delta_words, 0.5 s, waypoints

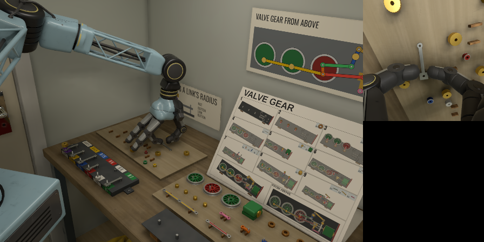R -55 590 1035, -9 99 -5, -89 -10 -45, 11, tips 0 -19 158, 30 124 157, 0 16 160, -30 124 157. Base. Camera 612, 1 44 90, 100 -1 0

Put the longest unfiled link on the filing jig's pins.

R down 11 close 2t500502500i500500500m500498500r500500500 B500500500
